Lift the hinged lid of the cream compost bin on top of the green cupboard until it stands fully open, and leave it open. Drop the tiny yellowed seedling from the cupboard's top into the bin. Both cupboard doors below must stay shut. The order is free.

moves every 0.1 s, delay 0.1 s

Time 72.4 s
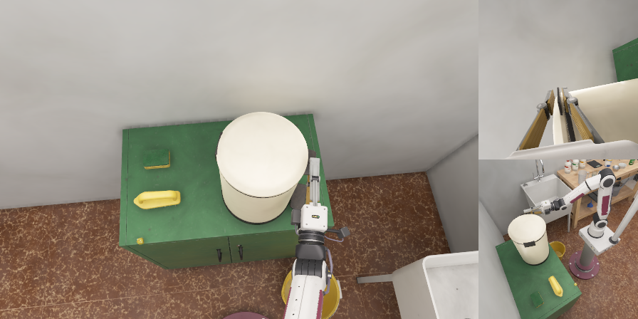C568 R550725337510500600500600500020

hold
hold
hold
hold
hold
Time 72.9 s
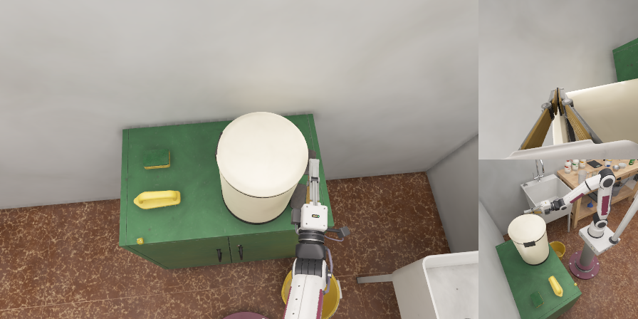C568 R550725337510500600500600500005

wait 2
R499490500500500496500
R498479500499500491500
R496464500497500485500
R493454501496500481500
R489448502495500478500
R485445503495500477500
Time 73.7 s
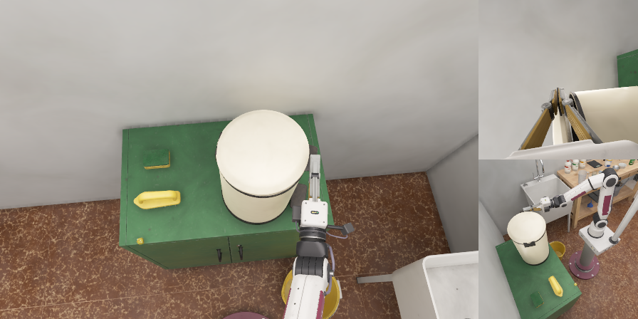C568 R549716338510502599514599497005

R481445503495500477500
R477446504496500477500
R474448505496499476500
R470450506496499476500
R467452506495499476500
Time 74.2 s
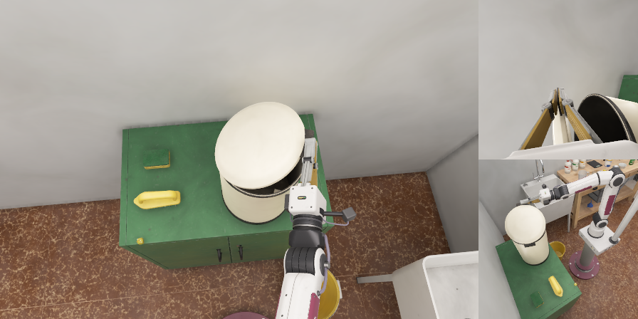C568 R542694339512505599546588490005

R464455507495499477500
R464461507495499479500
R466467507497499481500
R466470506497499482500
R462471507497500481500
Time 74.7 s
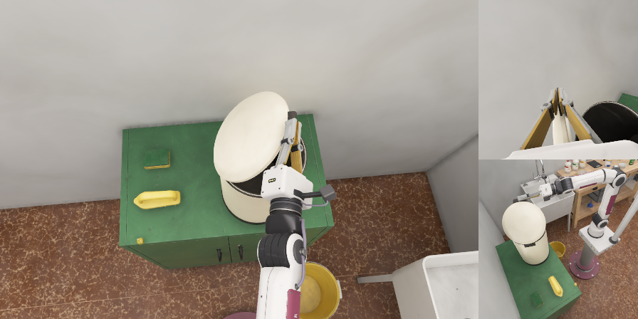C568 R528677342513509599572568484005

R457471509497500479500
R452472510496500477500
R450474510496499477500
R448478511496499477500
R446482511496499477500
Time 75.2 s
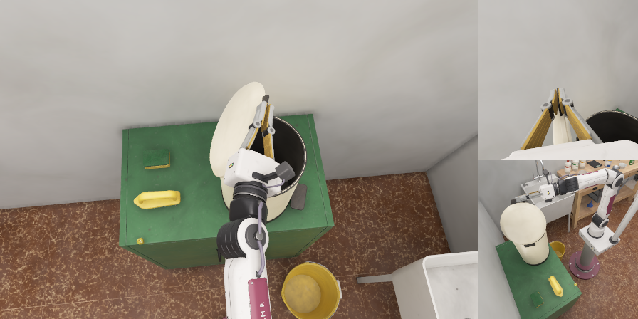C568 R513666345516510598587545481005

R445485512495499477500
R445489512495499477500
R447493511496499478500
R451496510496499480500
R461498508497499484500
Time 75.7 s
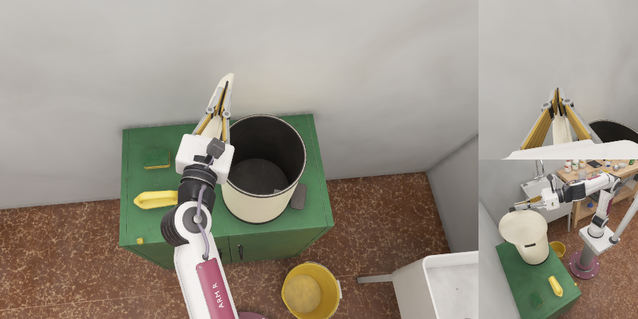C568 R489660350520511597597509479005

R472499506498499489500
R485499503
hold
hold
hold
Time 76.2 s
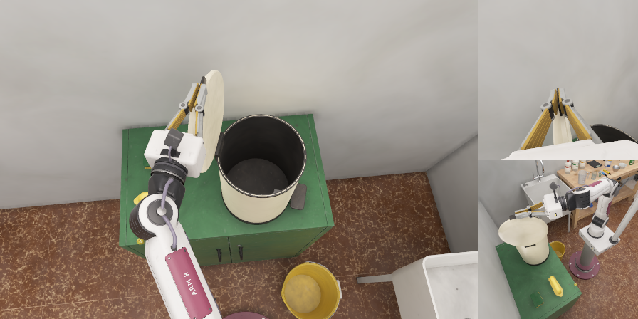C568 R478660352521511597598493479005

R498498500
R498499500501500499529
hold
hold
hold
R501501501
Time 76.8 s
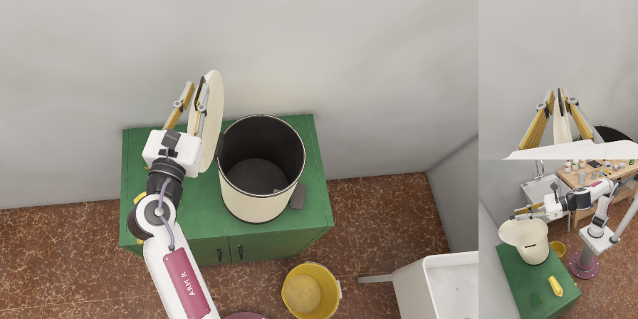C568 R478659352522510597597492479033

hold
hold
hold
R497499488
R494497475
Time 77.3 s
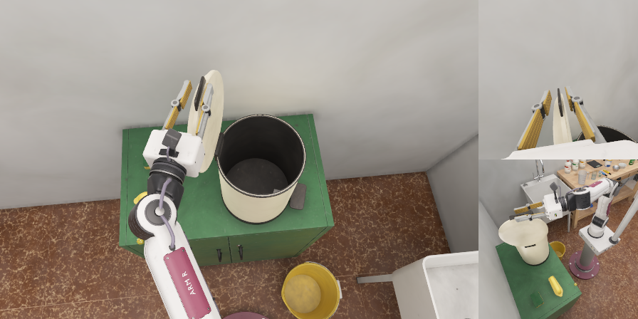C568 R478659352521510597598492479035

R490495458
R488497448499499501504
R486503440499497500500
R484511437497496500507
R481524439496494500500
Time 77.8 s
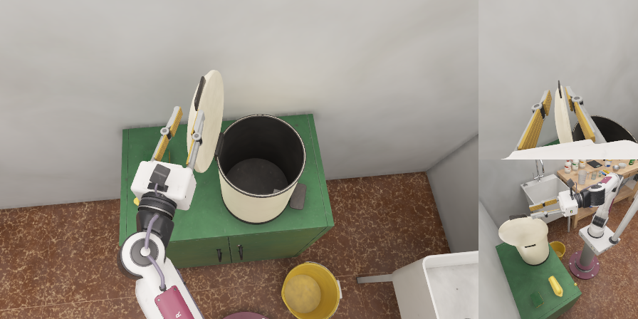C568 R474659333520510597598492481040

R479535445494493500500
R477547454493492500500
R475555462491491500504
R474562470491491501500
R473565476490492501500
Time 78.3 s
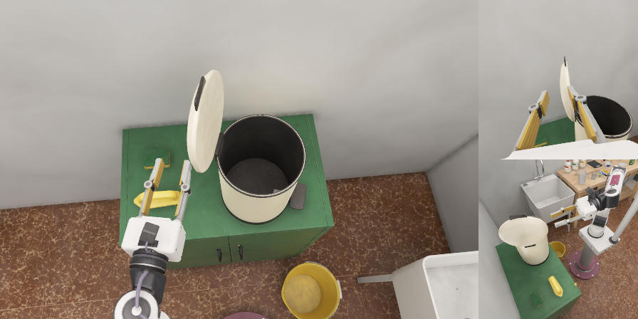C568 R466672314511516598599491491046

R474566481490493501500
R474567485490494501504
R474567487491494501500
R474568488491494501500
R474568489491494501500
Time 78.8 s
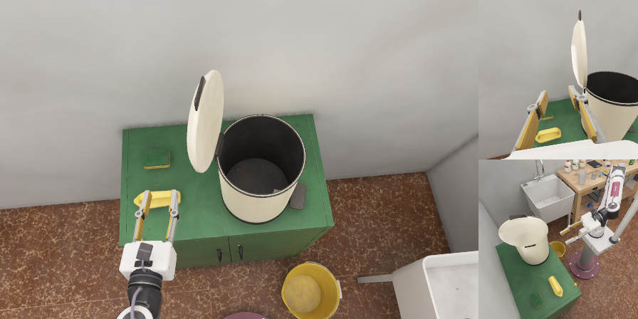C568 R454702305500530596600492502050

R475568489491495501500
R475568489491495500500
R476568489491495500500
R475568489490495501500
R475568488490495501500
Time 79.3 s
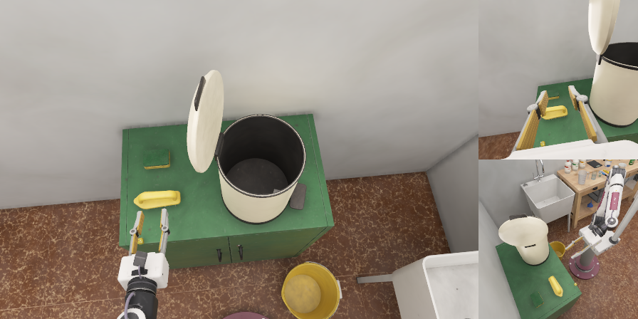C568 R444730301493541591599493511050

R475568487490495501500
R475568486491494501500
R475567485490494501500
R475567484490494501500
R474566482490494500500
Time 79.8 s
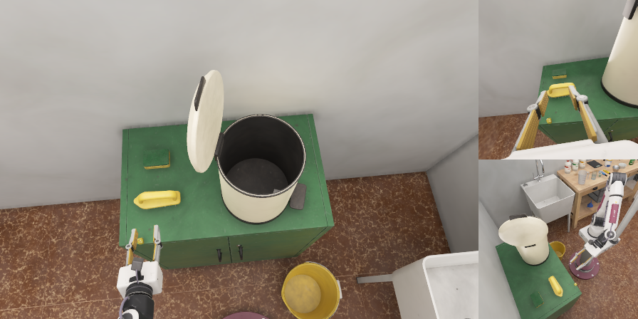C568 R435755296487551585598496518050

R474566482490493500500
R475564482490494500500
R477561483490494500500
R481550486492495500500
R487537490494497500500
